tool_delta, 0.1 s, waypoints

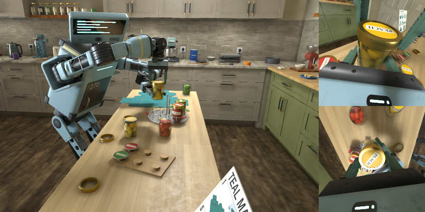R -6 281 1253, 0 100 -1, -100 0 -3, 72. L -1 352 1246, 52 27 -81, -84 0 -54, 69. Base. Camera 553, 0 32 95, 100 -1 0

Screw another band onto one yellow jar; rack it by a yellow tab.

R501499499502500501486 L501501499503500499495 B495513500
